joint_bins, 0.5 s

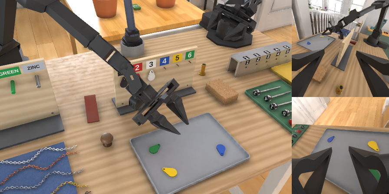R joints 41 29 94 135 -7 66, 528 -78 76, 65 46 -61, 41 -88 -24, 35. L joints 30 -16 145 110 43 59, 301 181 185, 30 -91 -28, -92 -35 16, 66. Camera 906 -350 558, -70 32 -64, 41 91 1

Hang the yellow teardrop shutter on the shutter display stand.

113 148 79 212 56 3 136 128 128 128 128 128 128 255
